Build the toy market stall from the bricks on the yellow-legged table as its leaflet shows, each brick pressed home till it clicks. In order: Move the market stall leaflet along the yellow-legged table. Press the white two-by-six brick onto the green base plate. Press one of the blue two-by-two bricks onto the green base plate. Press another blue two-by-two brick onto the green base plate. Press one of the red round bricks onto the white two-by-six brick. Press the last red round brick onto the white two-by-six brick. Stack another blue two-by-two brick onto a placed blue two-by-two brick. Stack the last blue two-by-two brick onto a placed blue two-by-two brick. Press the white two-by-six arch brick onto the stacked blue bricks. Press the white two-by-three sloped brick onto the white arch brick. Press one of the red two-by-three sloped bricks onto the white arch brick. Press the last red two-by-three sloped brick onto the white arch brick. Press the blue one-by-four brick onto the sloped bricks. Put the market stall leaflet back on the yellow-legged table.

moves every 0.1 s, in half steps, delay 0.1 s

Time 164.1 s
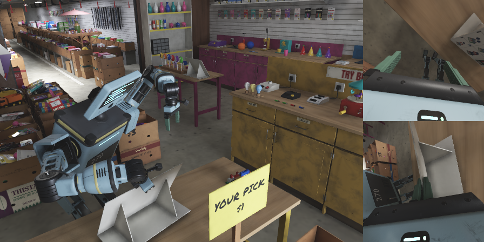C522 R460680515506575566560550437003e383644467 L482656620501600500459500409110e450596689

R562500564e566490537
R562498562
R562496562
R562498564
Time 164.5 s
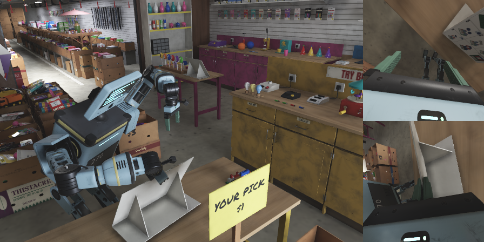C522 R474680529506575566560550437003e398643476 L482656620501600500459500409110e450596689

R562498564502498500500
R562498562
R562498562
R562500564
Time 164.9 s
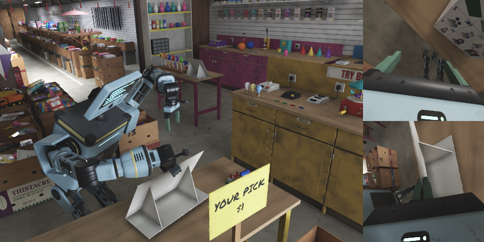C522 R487680542506575566561550438003e412643489 L482656620501600500459500409110e450596689

R560498564
R560498562
R557500558
R543508544
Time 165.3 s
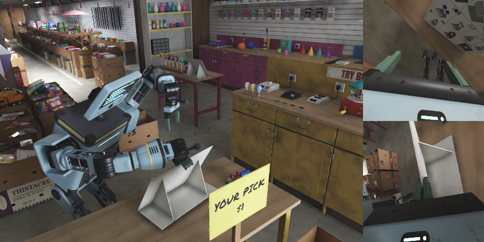C522 R501680556506575566561550438003e424645507 L482656620501600500459500409110e450596689

R528516528
R514520512
R505518503500500500527
R500510498
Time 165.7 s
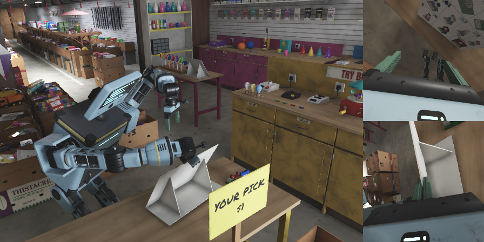C522 R506684561506575566561549438003e427647513 L482656620501600500459500409110e450596689

hold
hold
hold
R499494494
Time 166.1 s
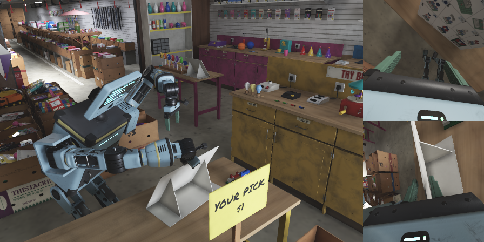C522 R506684561506575566561549438030e427647513 L482656620501600500459500409110e450596689

R498486488
R499472476
R497460466
R496452458
